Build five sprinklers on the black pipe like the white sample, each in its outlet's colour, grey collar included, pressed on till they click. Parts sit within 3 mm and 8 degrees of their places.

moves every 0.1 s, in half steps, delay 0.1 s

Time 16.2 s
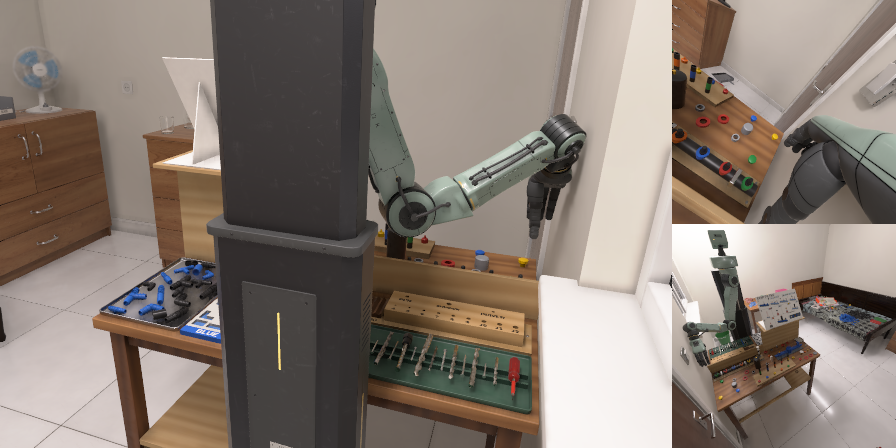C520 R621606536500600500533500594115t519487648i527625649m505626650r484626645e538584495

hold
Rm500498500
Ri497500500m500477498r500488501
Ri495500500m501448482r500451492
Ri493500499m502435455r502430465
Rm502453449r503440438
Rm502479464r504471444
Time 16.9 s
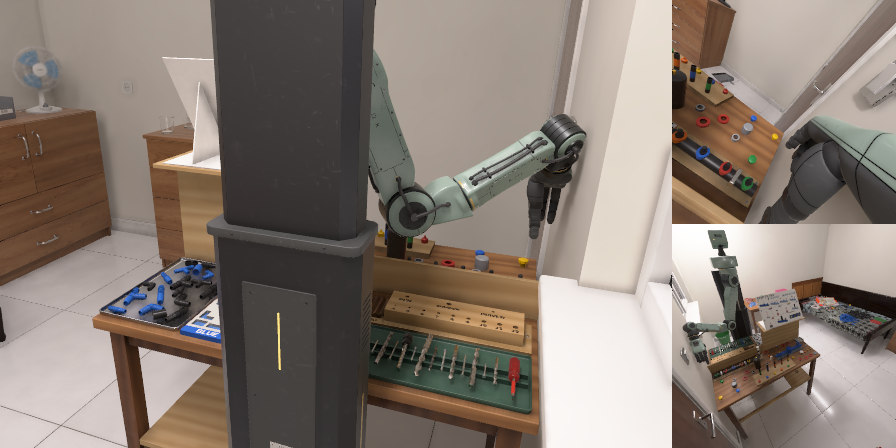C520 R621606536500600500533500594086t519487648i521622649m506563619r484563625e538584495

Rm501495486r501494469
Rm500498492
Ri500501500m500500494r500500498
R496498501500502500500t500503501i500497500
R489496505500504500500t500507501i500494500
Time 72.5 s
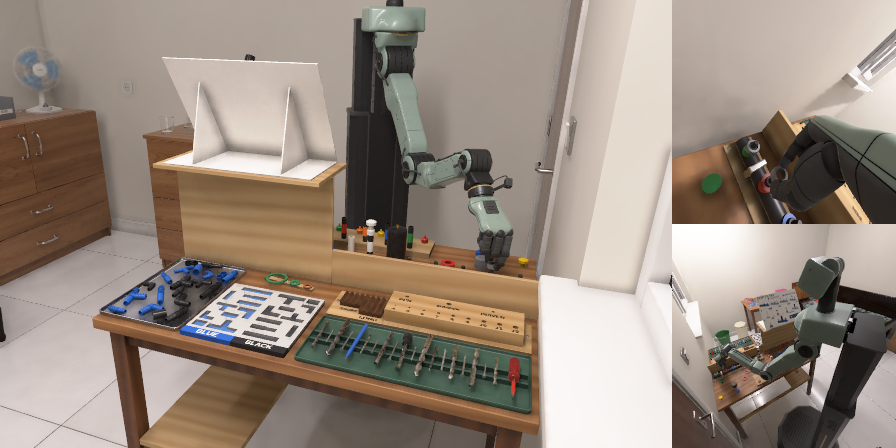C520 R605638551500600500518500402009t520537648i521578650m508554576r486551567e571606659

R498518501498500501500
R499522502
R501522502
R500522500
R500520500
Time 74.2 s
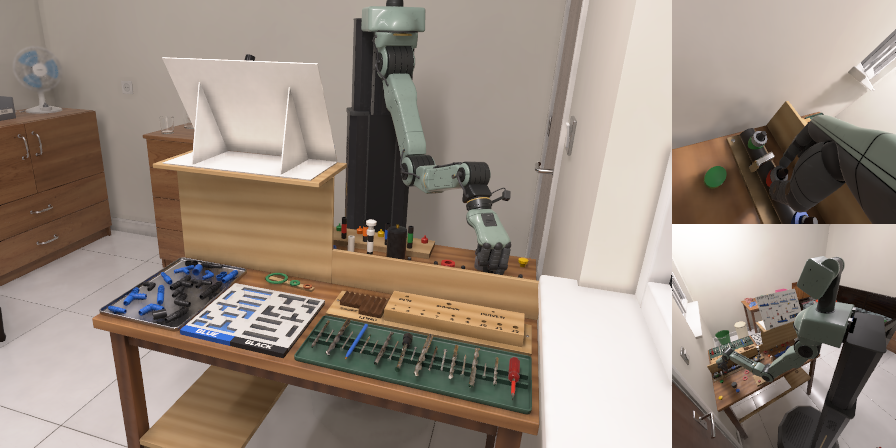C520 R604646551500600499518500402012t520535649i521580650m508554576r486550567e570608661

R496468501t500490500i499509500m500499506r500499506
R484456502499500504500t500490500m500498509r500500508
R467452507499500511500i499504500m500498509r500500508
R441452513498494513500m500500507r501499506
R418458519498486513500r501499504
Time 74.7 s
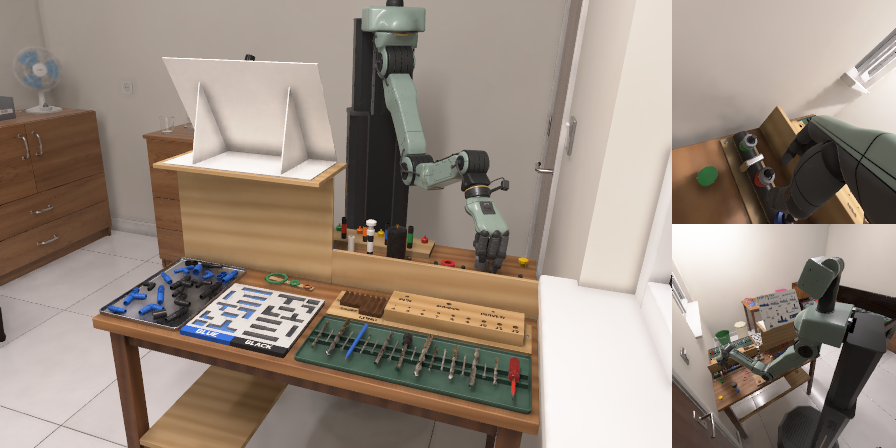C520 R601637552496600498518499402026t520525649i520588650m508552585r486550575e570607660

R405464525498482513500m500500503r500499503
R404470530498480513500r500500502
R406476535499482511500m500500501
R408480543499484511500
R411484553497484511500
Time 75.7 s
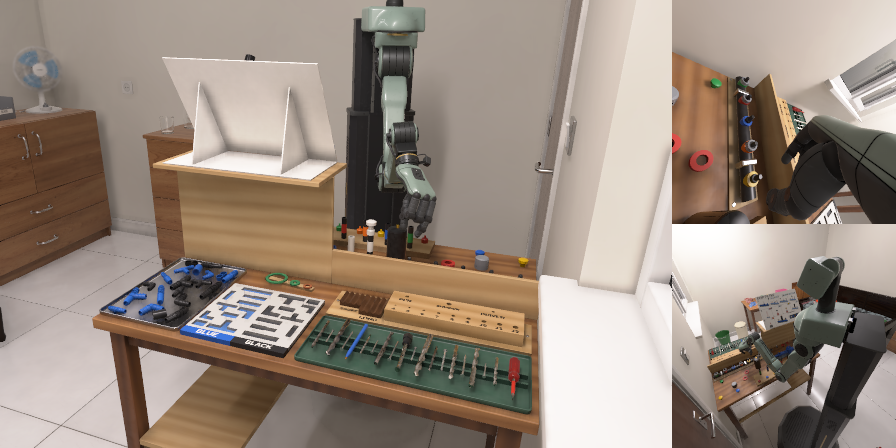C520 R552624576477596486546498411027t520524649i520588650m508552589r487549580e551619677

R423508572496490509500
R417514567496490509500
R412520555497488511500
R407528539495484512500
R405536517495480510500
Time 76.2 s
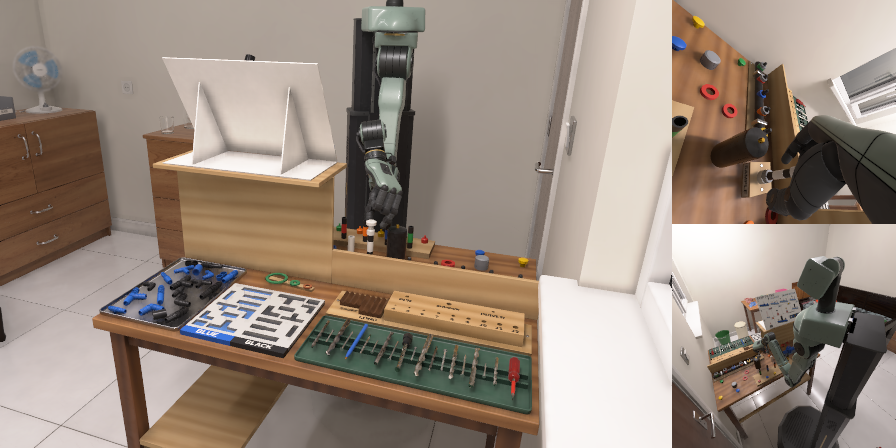C520 R527627595469592478556499417027t520524649i520588650m508552589r487549580e544625696

R406540498493480510500
R409544480493480510500
R414548469495478510500
R419550457493478510500
R426550453492478509500
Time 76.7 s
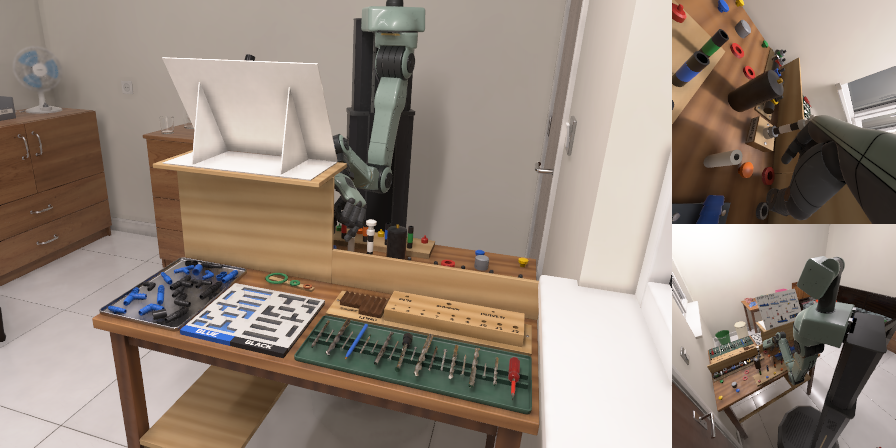C520 R502639590467588465572500431027t520524649i520588650m508552589r487549580e535623693

R437548456491480507500
R450544462491484507500
R468536476491488507500
R485526490493492506500
R495514497
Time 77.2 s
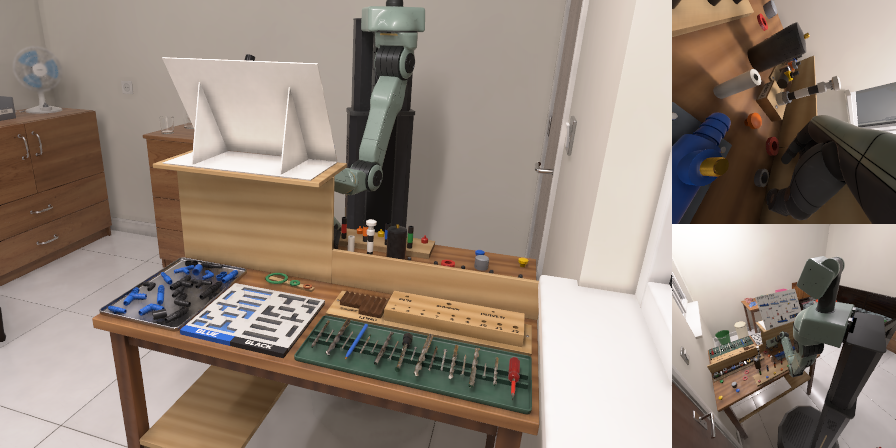C520 R488650580468583454582499442027t520524649i520588650m508552589r487549580e529620688

hold
hold
hold
R502514499t500502500i500499500
R501528498t500505500i500495500
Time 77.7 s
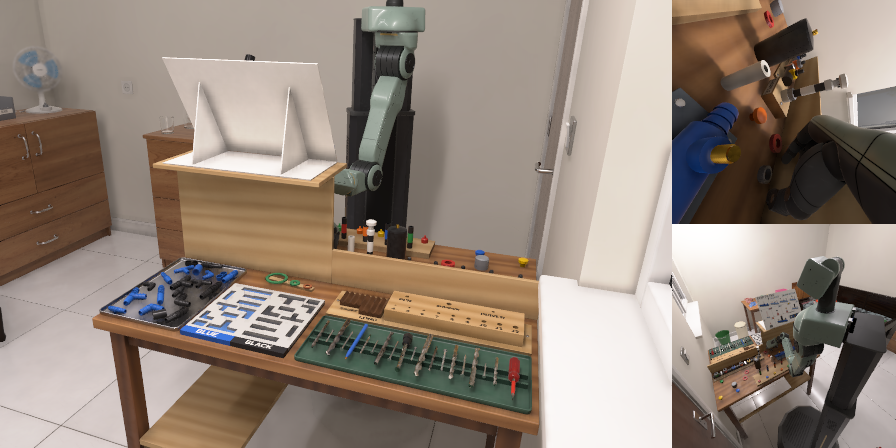C520 R487652580468582453583500444027t520524649i520588650m508552589r487549580e529620688

R501530498
R502524499t499504500i500495500
R501514502t499504500i500495500
Rt499504500i500495500
R500502500t500504500i500495500
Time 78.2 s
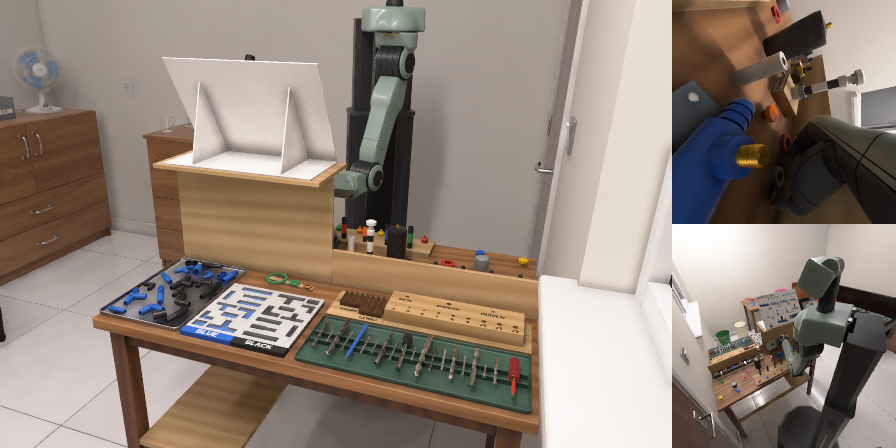C520 R488658580468582453582500443018t519531649i520583650m508552589r487549580e529621689

Rt501504500i501494500
Rt500504500i501494500
Rt500504500i501493500
Rt500504500i501492499
Rt500502499i501494498
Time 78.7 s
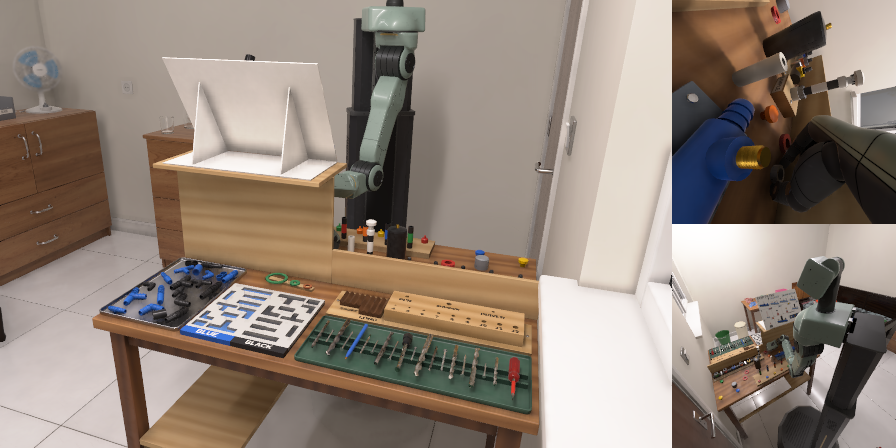C520 R488658580468582452583500444011t519536649i520579651m508552589r487549580e529621689

R498502501t501509497i502488496m500500498r500500498
R498490501502502499500t502516495i503483495m500500496r500500496
R502472501500504500500t502519495i503482495
R517446508500510500500t501513497i501488497m500500496r500500496
R532432518500516500500t501508498i501493498m500500496r500500497
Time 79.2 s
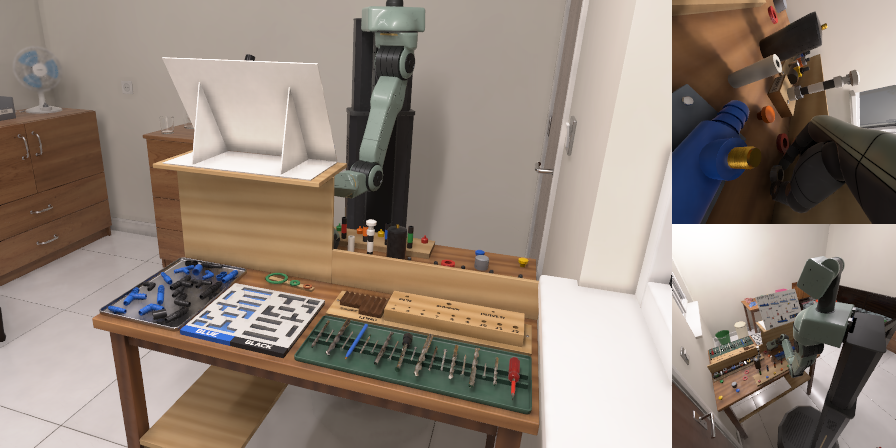C520 R488655580467582453582499442009t519536648i521575650m508552586r487549576e530621689

R553434531501518502500t501509498i501492498m500500496r500500497
R567442539501518502500t502511497i502490497m500500496r500501497
R577452542500516500500t502513497i502488497m500500496r500501497
R581458543500516500500t502515496i502486496r500501497
R584460538500516500500t502517495i502484495m500500497r500501497
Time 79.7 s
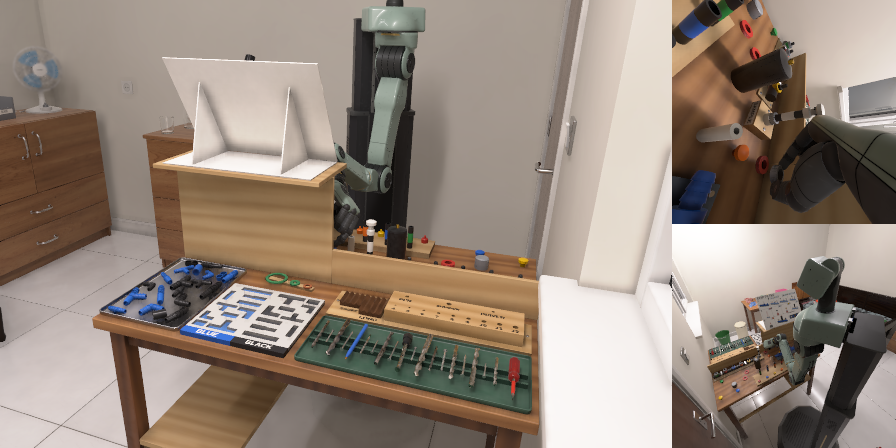C520 R503638589459582459571500430009t520536649i521576650m508553580r487550571e540625698

R588460531500516500500t502518494i502482494m500501497r500501497
R590462516500520500500t502518495r500501498
R589464499500522500500r500501499
R582470474500524500500
R574476452499526498500
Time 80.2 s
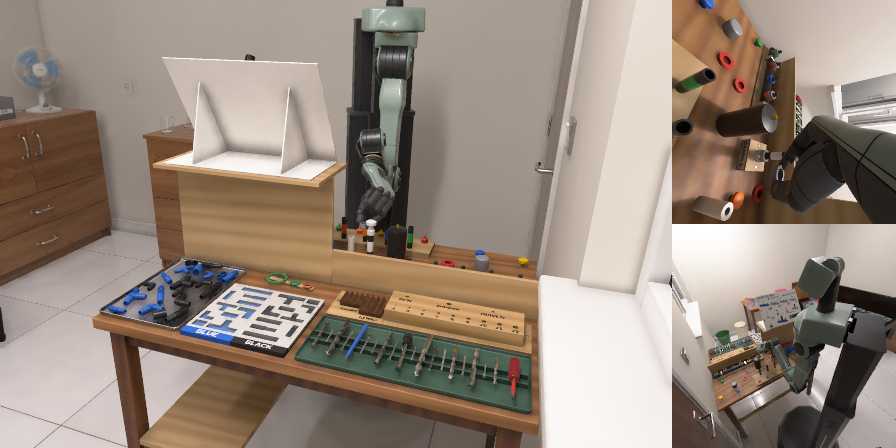C520 R529627595451581468555500417009t520536648i521576650m508554576r487551568e550627703

R572488438499528498500
R571500428500530500500
R566518425500530500500
R561534428498530501500
R549548440498528501500
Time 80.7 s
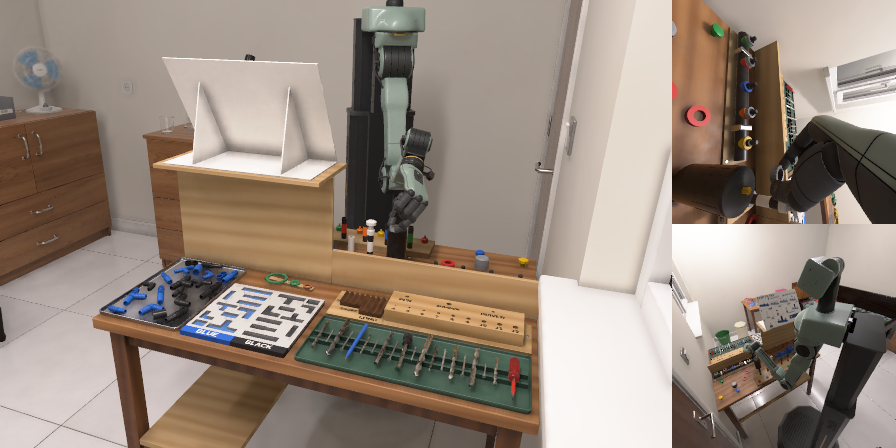C520 R546626579445582482532500405009t520536649i521576650m508554576r487551568e556623688

R535554455498524501500
R518546474500518500500
R505532490500512500500
R499520498t502517495i502484495
Rt502512497i502489497m500501499r500501499
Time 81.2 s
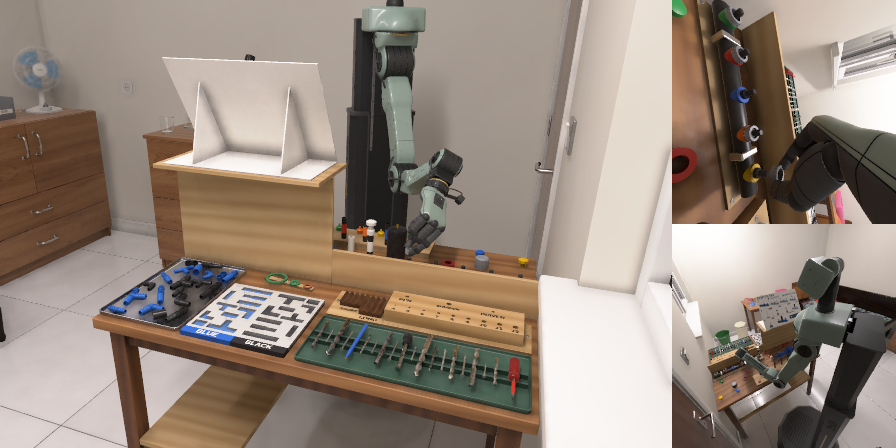C520 R555638569442581494511501401009t520536649i521576650m508554576r487551568e562620680

Rt501508498i501493498
hold
hold
R498506501
R498514499
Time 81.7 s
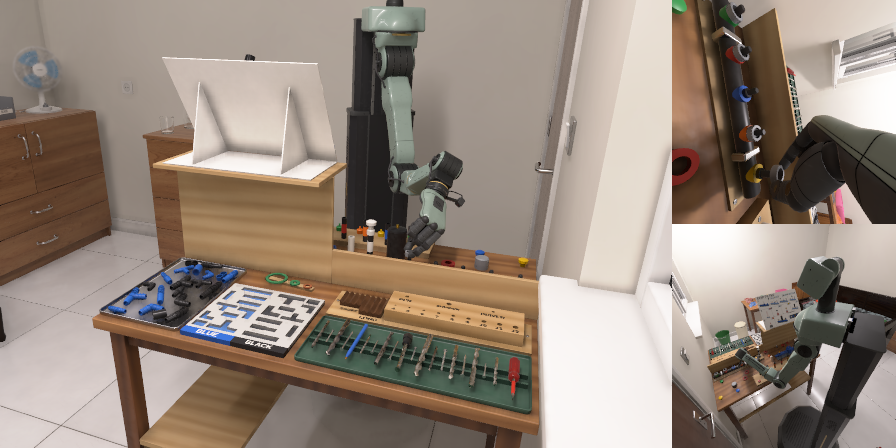C520 R554639569442581494511500401010t520536648i521577650m508555575r487552567e562620680

R498522499502502499500
R500524500
R500522500
R500520500
R500518500
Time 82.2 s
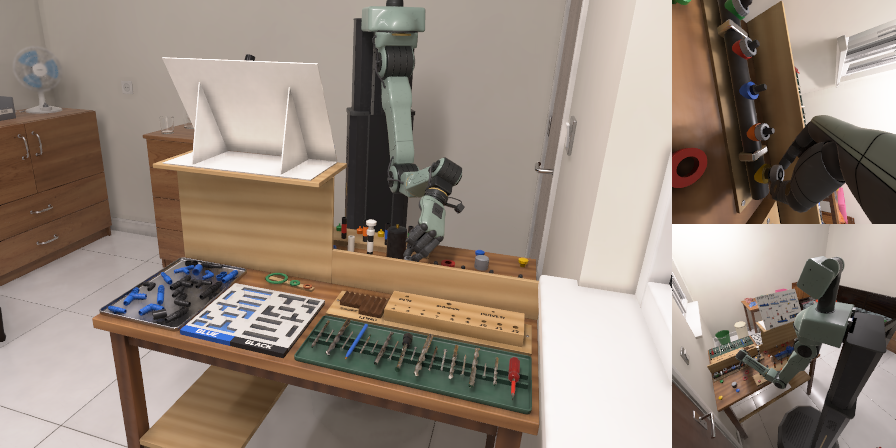C520 R554645569442581495510501400010t520536648i521577650m508555575r487552567e562620681

R500514500
R500510500
hold
Rt502511497i502490497r500499501
Rt502512497i502488497
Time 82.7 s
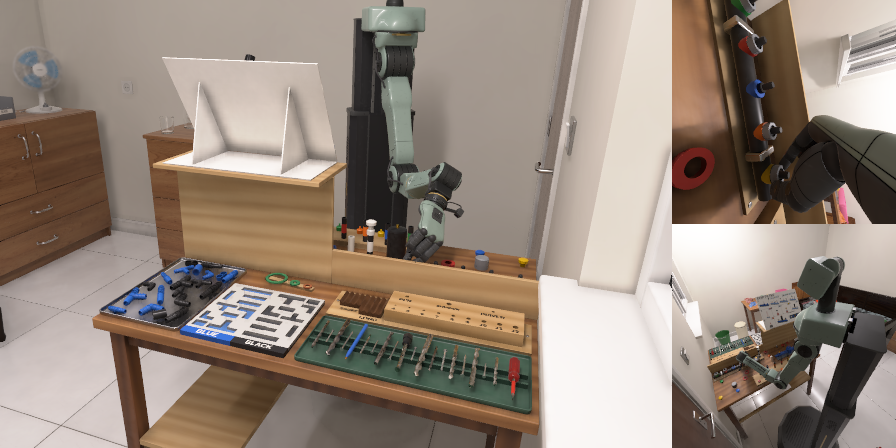C520 R554647569442581495510501400011t520536649i521577650m508555575r487551568e562621682

hold
R500502500t501506499i501495499
R500500500t500499500i500501500r500501499
hold
Rt500499500i500501500
Rt500499500
Rt500498500i499502500
R500488500t500494500i499506500m500499502r500499502
R500472500t500491500i499509500m500498508r500497507
R499444502499502496500t500492500i499508500m500498509r500497509
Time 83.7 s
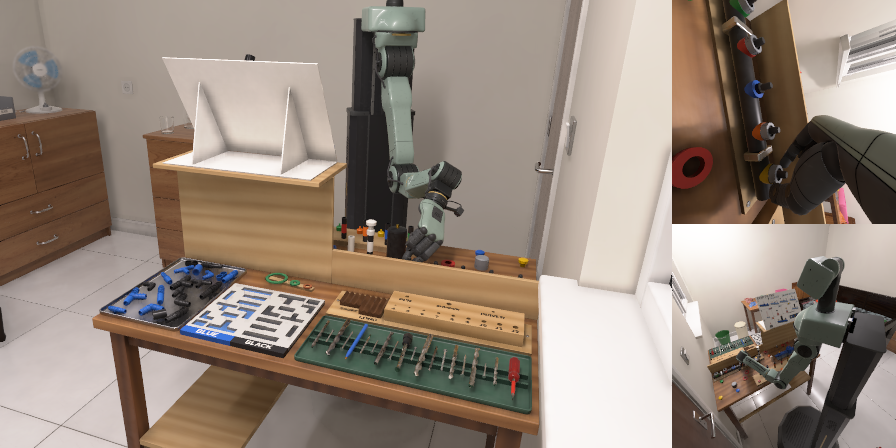C520 R554645569442581495510501400018t519531649i520582650m508554576r487552568e562621681

R496418507499508490500m500498509r500497508
R490408524501516483500m500500507r500499506
R483412542502522479500m500500503
R476432561501526475500m499501502r500500502
R473456574499528473500m499500502r500500501
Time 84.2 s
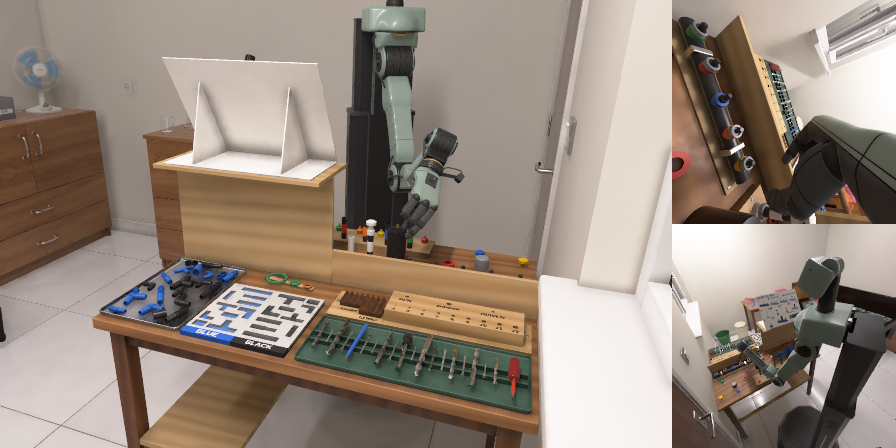C520 R551622578457590502494500400027t519524649i519588650m508552588r487548579e561618676

R472478575499528475500r500500501
R469494565500530477500m500500501
R467504553498532478500
R467512543496532478500
R468516532494532481500
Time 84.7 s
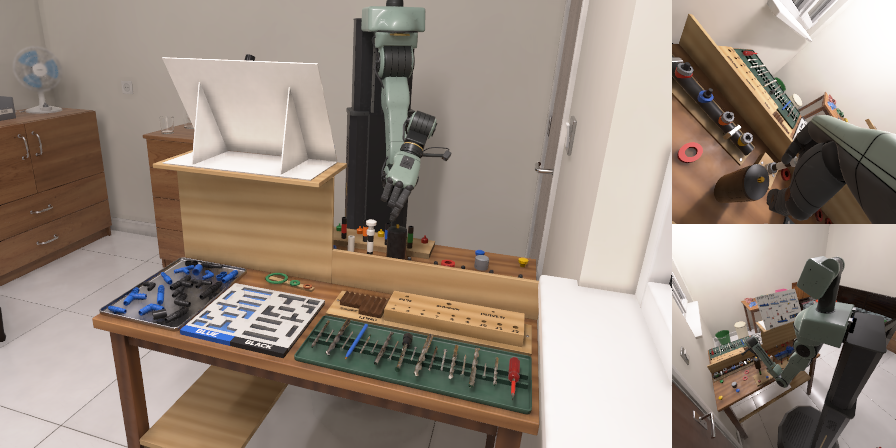C520 R544621595480598507467500406027t519524649i519589650m508552589r487548580e556622684

R468522526493532483500
R468526518491534484500
R468532511492534486500
R469536507492534486500
R468538503490534488500
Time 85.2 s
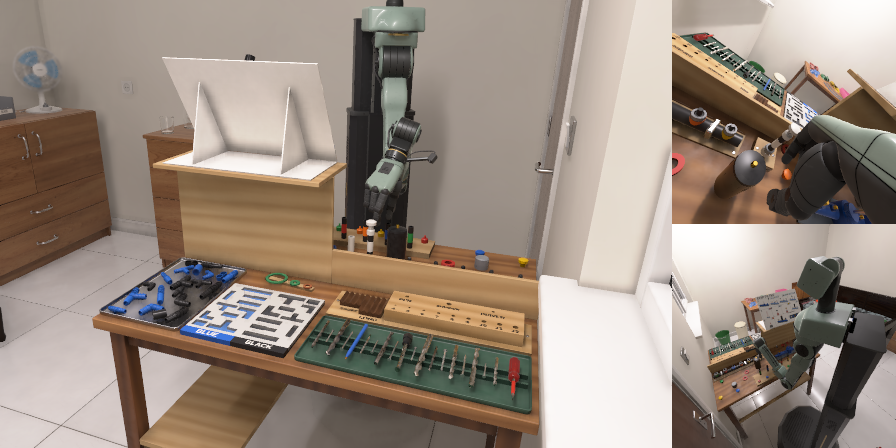C520 R536629599498600503439501421027t519524649i519589650m508552589r487548580e552624692

R466538499488532489500
R463538496488534489500
R459536495487534491500
R454534492487534491500
R450530492485534492500
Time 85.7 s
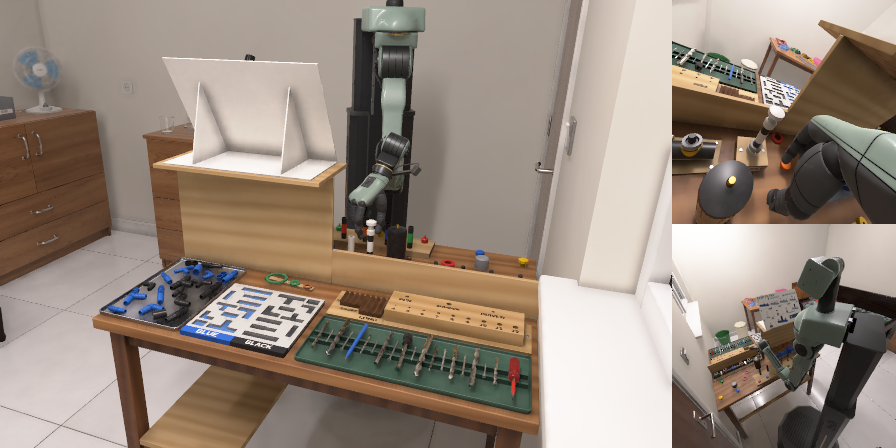C520 R527638598507599492418501442027t519524649i519589650m508552589r487548580e551626697

R445528491486534494500
R439524490486534496500
R437520489484534496500
R445516489487528498500
R455512490489520499500
